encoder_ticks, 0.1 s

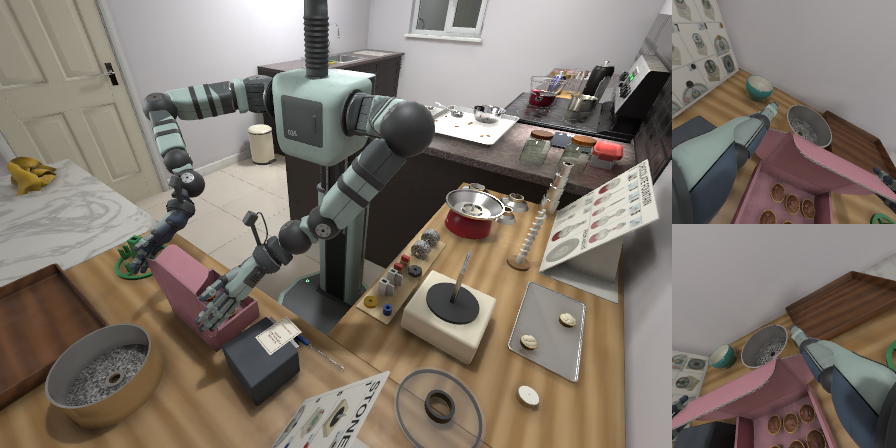R joints 88 40 68 109 11 41 20, 577 -36 177, 39 85 -36, 78 -51 -36, 24, tips 47 87 62, 22 119 83, 4 129 85, -15 122 81. L joints 112 37 26 107 -18 23 24, 580 110 179, 29 -89 -36, -85 -41 34, 25, tips 47 -87 63, 23 -121 81, 4 -128 86, -15 -122 81. Torso joints 778. Base. Camera 810 564 651, -68 -44 -58, -55 83 2
3045,2501,2824,3289,2168,2515,2271,24,47,87,62,22,119,83,4,129,85,-15,122,81,3328,2464,2342,3263,1844,2311,2317,25,47,-87,63,23,-121,81,4,-128,86,-15,-122,81,778,0,0,2048

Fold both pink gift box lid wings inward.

3034,2503,2835,3298,2170,2526,2264,24,47,87,62,22,121,81,4,129,85,-15,122,81,3328,2466,2341,3277,1841,2321,2311,25,47,-87,63,23,-122,80,3,-128,86,-15,-122,82,778,0,0,2048
